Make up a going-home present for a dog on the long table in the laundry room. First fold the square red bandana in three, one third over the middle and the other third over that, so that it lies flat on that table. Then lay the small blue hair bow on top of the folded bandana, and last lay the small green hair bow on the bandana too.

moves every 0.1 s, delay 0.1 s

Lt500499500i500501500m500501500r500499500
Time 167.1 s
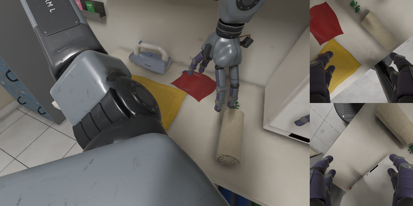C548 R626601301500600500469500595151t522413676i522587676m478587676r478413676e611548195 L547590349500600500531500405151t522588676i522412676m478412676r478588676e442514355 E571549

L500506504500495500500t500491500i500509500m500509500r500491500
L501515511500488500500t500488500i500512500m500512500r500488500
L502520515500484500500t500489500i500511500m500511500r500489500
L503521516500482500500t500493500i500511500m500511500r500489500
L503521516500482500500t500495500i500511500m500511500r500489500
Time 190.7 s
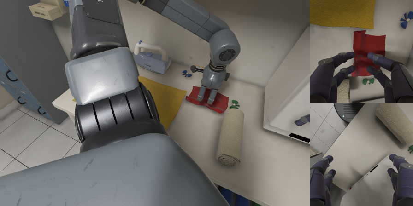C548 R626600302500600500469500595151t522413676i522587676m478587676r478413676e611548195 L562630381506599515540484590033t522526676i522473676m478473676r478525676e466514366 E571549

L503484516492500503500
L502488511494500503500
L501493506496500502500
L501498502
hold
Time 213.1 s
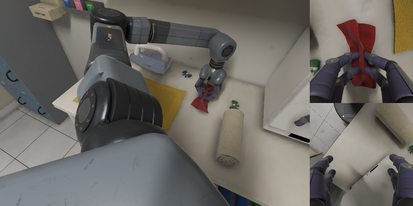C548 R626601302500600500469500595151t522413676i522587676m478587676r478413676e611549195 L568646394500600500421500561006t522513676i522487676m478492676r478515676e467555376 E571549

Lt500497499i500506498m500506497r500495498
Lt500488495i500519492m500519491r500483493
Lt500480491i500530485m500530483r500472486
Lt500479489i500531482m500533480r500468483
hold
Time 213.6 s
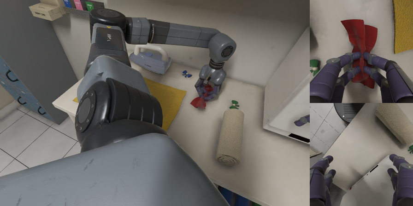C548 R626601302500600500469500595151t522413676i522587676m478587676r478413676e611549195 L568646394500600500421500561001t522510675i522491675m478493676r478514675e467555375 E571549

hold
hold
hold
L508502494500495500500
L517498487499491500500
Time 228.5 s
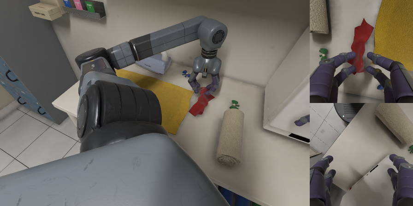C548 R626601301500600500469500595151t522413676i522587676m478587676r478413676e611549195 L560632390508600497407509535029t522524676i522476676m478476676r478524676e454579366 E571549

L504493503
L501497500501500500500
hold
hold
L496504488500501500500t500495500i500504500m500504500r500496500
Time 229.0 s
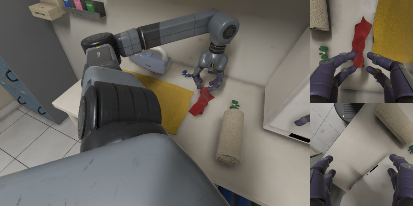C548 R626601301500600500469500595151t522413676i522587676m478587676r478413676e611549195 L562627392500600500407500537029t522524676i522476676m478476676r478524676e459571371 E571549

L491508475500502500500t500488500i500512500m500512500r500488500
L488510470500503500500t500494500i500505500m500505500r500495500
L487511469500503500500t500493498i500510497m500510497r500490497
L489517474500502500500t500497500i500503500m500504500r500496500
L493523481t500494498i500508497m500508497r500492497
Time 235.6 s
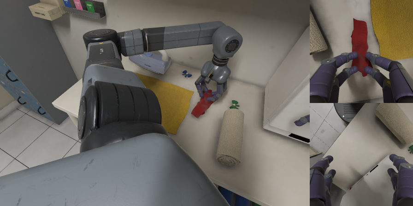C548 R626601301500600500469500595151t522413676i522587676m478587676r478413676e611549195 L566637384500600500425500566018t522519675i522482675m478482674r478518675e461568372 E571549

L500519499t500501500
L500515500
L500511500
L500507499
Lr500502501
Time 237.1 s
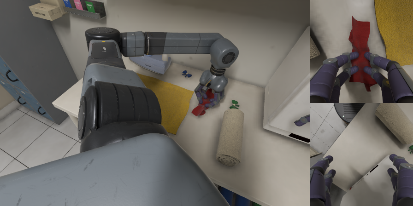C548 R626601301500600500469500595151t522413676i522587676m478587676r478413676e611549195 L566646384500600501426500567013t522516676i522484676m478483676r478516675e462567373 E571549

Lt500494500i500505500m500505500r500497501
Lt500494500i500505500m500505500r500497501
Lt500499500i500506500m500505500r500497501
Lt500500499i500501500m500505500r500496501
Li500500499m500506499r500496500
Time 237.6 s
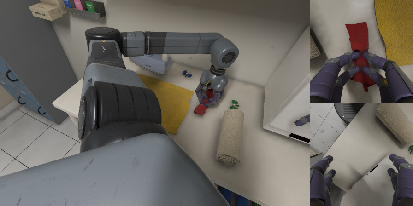C548 R626601302500600500469500595151t522413676i522587676m478587676r478413676e611549195 L566645384500600500426500567006t522512677i522487677m478489677r478511676e462567373 E571549

Lm500507499r500501500
Lt500490496i500514494m500514494r500489495
Lt500482492i500526488m500525487r500477488
Lt500478488i500533482m500533480r500467482
hold
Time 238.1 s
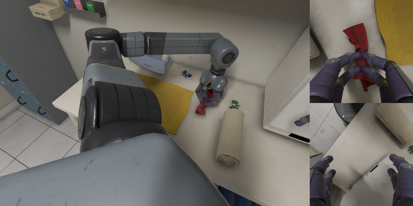C548 R626601301500600500469500595151t522413676i522587676m478587676r478413676e611549195 L566646384500600501426500568000t522509675i522491675m478491676r478510675e461567373 E571549

Lt500479489
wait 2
L494500492
L488493483499499500500
L483484477500497500500
L480477473500496500500
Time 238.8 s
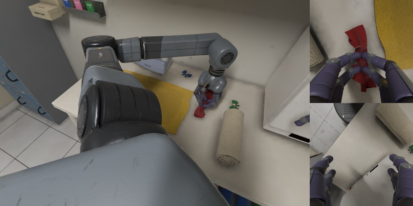C548 R625601301500600500469500595151t522413676i522587676m478587676r478413676e611549194 L563643378500600500425501567000t522509675i522491675m478491676r478510675e458572370 E571549

L480474470500496501500
L481472470500497501500
L482471471498498499500
L483469473497499498500e486512487
L483467474497500498500e486500492
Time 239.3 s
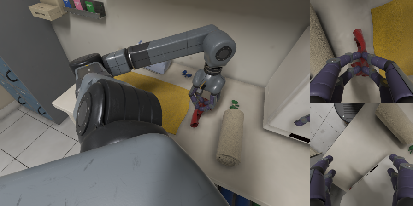C548 R625601301500600500469500595151t522413676i522587676m478587676r478413676e611549195 L553630364502600499422502563000t522509675i522491675m478491676r478510675e448584361 E571549

L484466474497500498500e486497494
L486464476496501497500e489493496
L488462480496502497500e493496497
L491461485495504496500e495495499
L493461489494506495500e497492501
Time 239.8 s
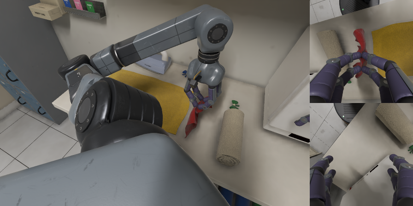C548 R626601301500600500469500595151t522413676i522587676m478587676r478413676e611549195 L545609350510599493424512564000t522509675i522491675m478491676r478510675e441584357 E571549

L495464492495507496500e502495504
L497467495496506496500e503498504
L498473497496505496500e500494503
L498480497496504498500e499490504
L498489498498502499500e499492502
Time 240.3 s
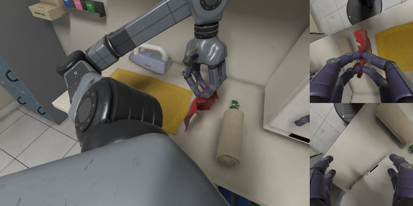C548 R626601301500600500469500595151t522413676i522587676m478587676r478413676e611548195 L543591347517597483432524570000t522509675i522491675m478491676r478510675e440581358 E571549

hold
L500500500
hold
hold
hold
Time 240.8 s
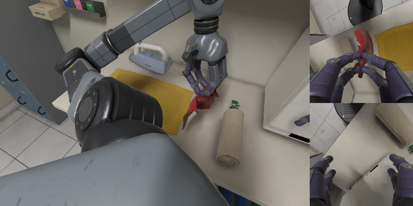C548 R626601301500600500469500595151t522413676i522587676m478587676r478413676e611549195 L543589346517597482433525570000t522509675i522491675m478491676r478510675e440579359 E571549

hold
hold
hold
hold
hold
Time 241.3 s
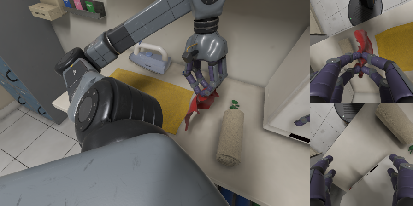C548 R626601301500600500469500595151t522413676i522587676m478587676r478413676e611549195 L543589346517597482433525570000t522509675i522491675m478491676r478510675e440579359 E571549

E495500
E476499
E446498
E412497
E384496
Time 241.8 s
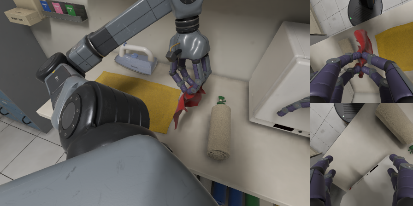C548 R615601318500600500456500590151t522413676i522587676m478587676r478413676e615549210 L526589351519597485424525560000t522509675i522491675m478491676r478510675e423579349 E563549

E368496
E365496
E377496
E401497
E436498
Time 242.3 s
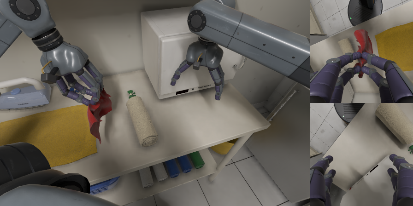C547 R542601368500600500411500546151t522413676i522587676m478587676r478413676e607549282 L452590343525597499403525504000t522509675i522491675m478491676r478510675e370580280 E527547

hold
hold
hold
hold
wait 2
R508501502500492500500t500502500i500499500m500499500r500501500 L503497501503499493500
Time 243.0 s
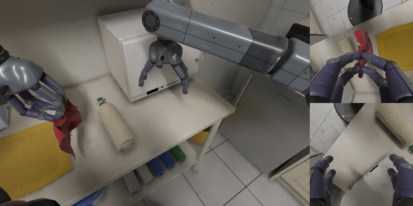C547 R511601374500600500403500525151t522413676i522587676m478587676r478413676e593549304 L428590329524597504405525482000t522509675i522491675m478491676r478510675e362580250 E514547

R516502504500484500500t500510500i500490500m500490500r500510500 L505496502507499486500
R518501504500482500500t500512500i500488500m500488500r500512500 L505496501508498484500
R517501503500482500500t500510500i500489500m500489500r500511500 L506496501508498484500
R518502504500482500500t500506499i500490499m500490499r500510499 L506496502508498484500
R518502505500482500500t500505500i500489500m500489500r500511500 L506497503508498484500
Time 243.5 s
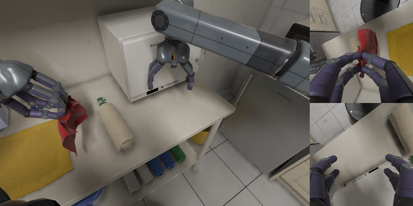C546 R519602376500600500400500499131t522425676i522575676m478575676r478425676e597550302 L431588330545588516413547484000t522509675i522491675m478491676r478509675e368591240 E514547

R518502505500482500500t500505500i500489500m500489500r500511500e508498496 L506497503507498483500
R518502504500482500500t500507500i500488500m500488500r500512500 L507497503507498483500e522525481
R518501504500482500500t500508500i500489500m500489500r500511500 L507497503508498484500
R518501504500482500500t500509500i500489500m500489500r500511500 L508497503508498484500
R518504504500482500500t500509500i500488500m500488500r500512500 L508498504508498484500
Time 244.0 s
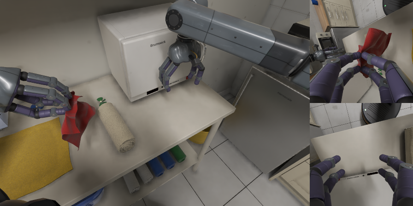C547 R529603378500600500407500464103t522435676i522557676m478557676r478443676e603550299 L436585332569566529433574490000t522509675i522491675m478491677r478509675e380606229 E514547

R517502506501482500500t500509500i500488500m500488500r500512500 L509498505508498484500
R516503506500482499500t500509500i500488500m500488500r500512500 L514498507509498486500
R515503505500482499500t500509500i500488500m500488500r500512500 L520496509510499489500
R515503505500482500500t500511500i500488500m500488500r500512500 L529496515512500494500
R516504506500482500500t500512500i500488500m500488500r500512500 L537497521513500498500
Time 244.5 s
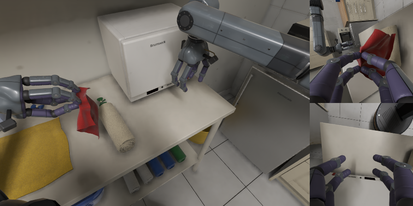C547 R537604381500600500423500436074t522448676i522542676m478542676r478458676e606551297 L442583336582541540455589500000t522509675i522491675m478490677r478509675e395618223 E514547

R516504507500482500500t500512500i500489500m500489500r500511500 L540498523513500500500
R515504507500482500500t500512500i500494500m500494500r500506500 L539498523513500501500
R513504507500481500500t500512500i500496500m500496500r500504500 L533498520511500505500
R513504507500481500500t500502499i500496499m500496499r500504499 L527498516510501509500
R513504507501482500500t500508497i500485495m500485495r500515495 L522499513509502513500
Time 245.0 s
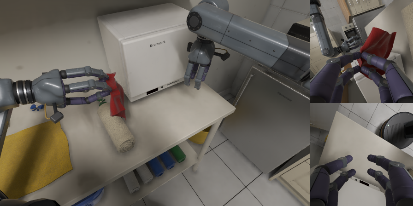C547 R545607384500600500450500413040t522467676i522526676m478526676r478474676e608553296 L463581347583529547457588522000t522509675i522491675m478490677r478508675e397623231 E514547

R514505507501482500500t500502499i500498499m500498499r500502499e503499499 L518499512508503516500
R514505507500482500500t500509498i500491497m500491497r500509497e502498499 L518498511507503517500
R513504508500482500500t500499502i500507503m500507503r500493503 L518499511507503516500
R512505508500482500500t500499501i500501501m500501501r500499501 L518499511508503516500
R512505507500482500500t500499502i500507502m500507502r500493502 L518498511508503516500
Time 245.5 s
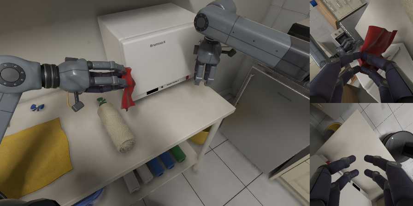C547 R554610389500600500488500401021t522477674i522517674m478517674r478483674e609553295 L475581355575544548436566539000t522509675i522491675m478490677r478508675e384615249 E514547

R513504507501482500500 L518498511508503516500
R512504507501483500500 L518499512508503516500
R507503504500490500500 L518500512507503515500
R502501501 L517500511507503515500
L514501509507503514500
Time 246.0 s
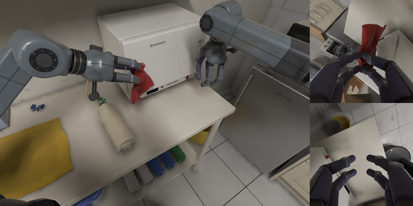C547 R560612392499600500518500402029t522476676i522524676m478524676r478476676e608554296 L485581362562558552423537551000t522509675i522491675m478490677r478509675e371595271 E514547

L512501507506503511500e492457525
L510501506505502510500e494460521
L507502506503502508500e498473517
L506502505502502507500
L505502505502501506500
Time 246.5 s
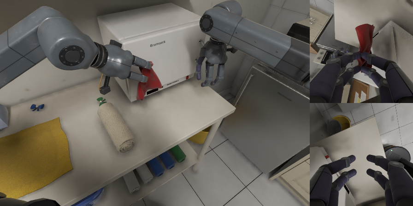C547 R560612392500600500518500402029t522476676i522524676m478524676r478476676e608554296 L491582366552565556419515557000t522509675i522491675m478490677r478509675e367572285 E514547

L504501505501501506500
L506502504501502506500
L508503506500502509500
L510504509498502514500e533524539
L513505512498503516500e540519543
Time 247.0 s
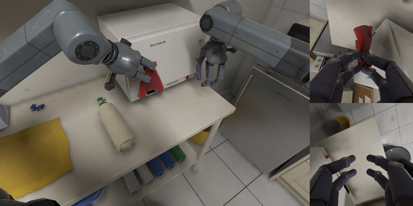C547 R560612392500600500518500402029t522476676i522524676m478524676r478476676e609554296 L494583369545570556420503560000t522509675i522491675m478490677r478509675e375578297 E514547

L514507512497503517500
L512508512497503518500
L511508511497503518500
L510509511497503517500
L510510512497503517500e531490525
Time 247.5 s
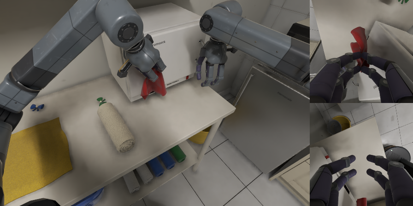C547 R560612392500600500518500402029t522476676i522524676m478524676r478476676e608554295 L499588375524583550426482565000t522509675i522491675m478490677r478509675e396583318 E514547

L511510512497503518500e528482524
L511510512498504518500e526478522
L510510511498504517500e525477519
L510510511497503517500e527477518
L509510511497503516500e525477515
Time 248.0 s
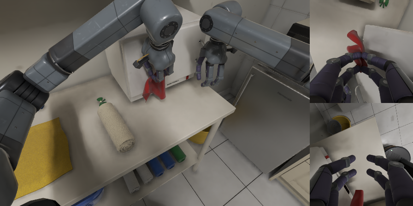C547 R560612392500600500518500402029t522476676i522524676m478524676r478476676e608554295 L505594382494590544443461572000t522509675i522491675m478490677r478509675e412573330 E514547

L509510510498503515500e526477513
L506506507499502511500e517485508
L502502503e507494503
L500500500
hold
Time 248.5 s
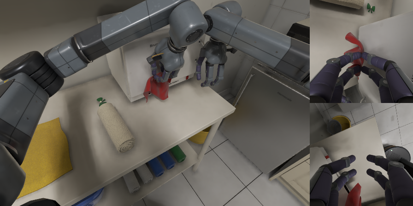C547 R560612392500600500518500402029t522476676i522524676m478524676r478476676e608554295 L508599387475588541456452576000t522509675i522491675m478490677r478509675e423564336 E514547

hold
hold
hold
hold
hold
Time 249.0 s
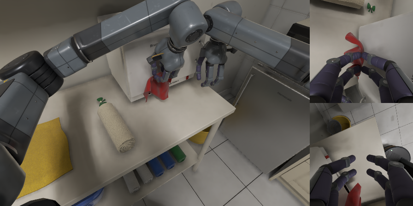C547 R560612392500600500518500402029t522476676i522524676m478524676r478476676e608554295 L508599387476588542455452576000t522509675i522491675m478490677r478509675e423564336 E514547

hold
hold
hold
hold
hold
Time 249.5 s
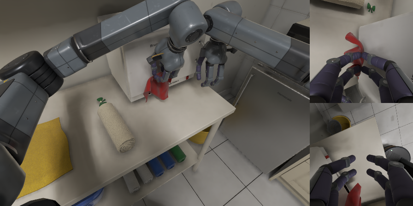C547 R560612392500600500518500402029t522476676i522524676m478524676r478476676e608554295 L508599387476588542455452576000t522509675i522491675m478490677r478509675e423564336 E514547

hold
hold
hold
hold
hold
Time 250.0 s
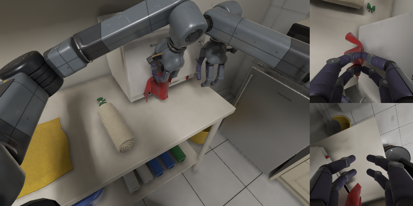C547 R560612392500600500518500402029t522476676i522524676m478524676r478476676e608554295 L508599387476588542455452576000t522509675i522491675m478490677r478509675e423564336 E514547

hold
hold
hold
hold
hold
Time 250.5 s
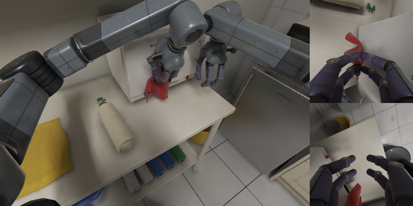C547 R560612392500600500518500402029t522476676i522524676m478524676r478476676e608554295 L508599387476588542455452576000t522509675i522491675m478490677r478509675e423564336 E514547

hold
L505508492501500501500e501496501
L510516484502500502500e503492502
L513518479503501502500e506488503
Re501497501 L514518477503500502500e506486503
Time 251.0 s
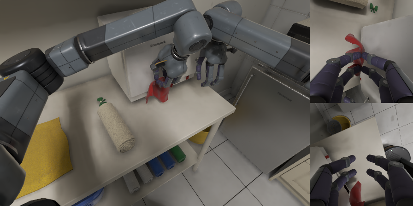C547 R560612392500600500518500402029t522476676i522524676m478524676r478476676e609554295 L511603382474586544456449574000t522509675i522491675m478490677r478509675e424562336 E514547

L515517475503500502500e511484504
L515516475502500501500e513482504
L515517475501500501500e516482504
L515516476502500501500e519482504
L515518477e520483503
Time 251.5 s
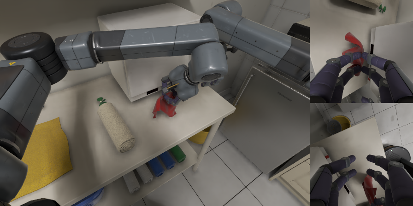C547 R560612392500600500518500402029t522476676i522524676m478524676r478476676e608554295 L519613369472583548458444571000t522509675i522491675m478490677r478509675e430553339 E514547

L513520477e520485502
L512520479499500500500e518496502
L511519481e515505501
L509517484
L507513487
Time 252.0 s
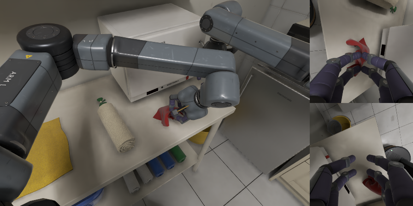C546 R560611392500600500518500402029t522476676i522524676m478524676r478476676e608553296 L526623357471582549458443571000t522509675i522491675m478490677r478509675e441547340 E514547

L505506493
hold
hold
hold
hold
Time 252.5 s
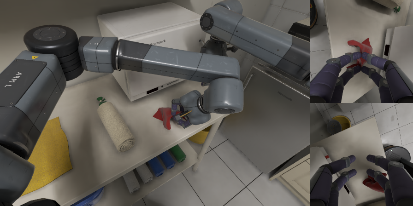C547 R560611392500600500518500402029t522476676i522524676m478524676r478476676e608553296 L527625355471583549458444571000t522509675i522491675m478490677r478509675e444550340 E514547

hold
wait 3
R500500500
L500499498499502500500
L502496492494513503500
L503492486488525506500
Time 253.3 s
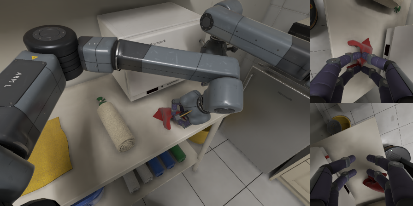C547 R560611392500600500518500402029t522476676i522524676m478524676r478476676e608553295 L527625354472583548459444572000t522509675i522491675m478490677r478509675e443550340 E514547

L504490483485529506500
L504491482484530506500
L504491483484530507500
L505492484484530507500
L505493484484530507500
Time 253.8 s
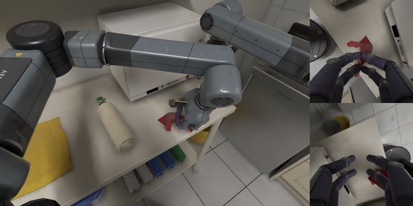C547 R560611392500600500518500402029t522476676i522524676m478524676r478476676e609553295 L530621345485592536511465593000t522509675i522491675m478490677r478508675e437547339 E514547

L505494484485530506500
L504496484488531505500
L503497484490532503500
L503498484491533502500
L503500485492533501500e495499499
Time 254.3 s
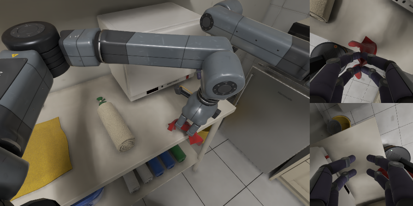C547 R560611392500600500518500402029t522476676i522524676m478524676r478476676e608553295 L533618335491598519566492575000t522509675i522491675m478490677r478508675e434547339 E514547

L503501485493533501500e495499499
L503501486493534501500
L503501487492534501500
L502501489492533501500
L500503493495534501500
